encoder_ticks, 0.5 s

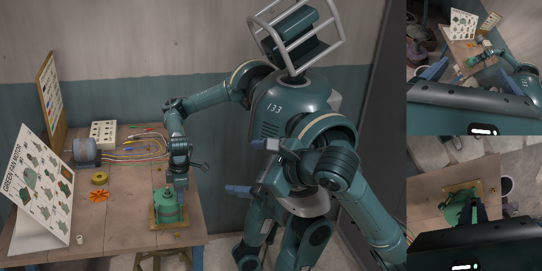R joints 62 27 -78 111 -114 97 -90, 375 -63 111, 0 0 -100, 19 98 0, 11. L joints 14 75 37 107 -47 90 -2, 346 343 505, 39 -81 -43, -72 -56 40, 110. Torso joints 496. Base. Camera 653 940 973, -29 -81 -51, -94 34 0
2751,2360,1161,3312,750,3149,1026,11,2202,2896,2472,3266,1510,3075,2025,110,496,0,0,2048

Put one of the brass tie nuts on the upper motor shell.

2696,2351,1220,3311,716,3189,1657,7,2202,2897,2471,3265,1511,3074,2024,110,496,0,0,2048
